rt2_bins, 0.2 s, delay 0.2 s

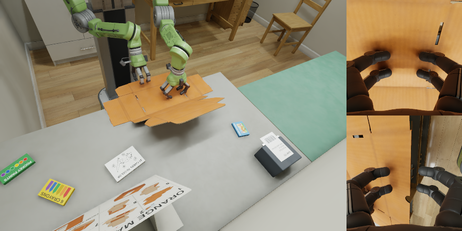R 448 -50 845, 47 -1 -88, -88 2 -47, 46, tips 18 -31 131, 18 31 130, -18 31 131, -18 -31 130. L 597 58 850, 0 0 -100, 1 100 0, 46, tips 18 31 130, 18 -31 130, -18 -31 130, -18 31 130. Base. Camera 1149 -364 1554, -48 39 -78, 51 86 11

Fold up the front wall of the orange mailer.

0 135 128 142 128 128 128 162 128 128 128 128 128 128 128 128 128 128 128 128 128 128 128 128 128 128 160 128 128 128 128 128 128 128 128 128 128 128 128 128 128 128
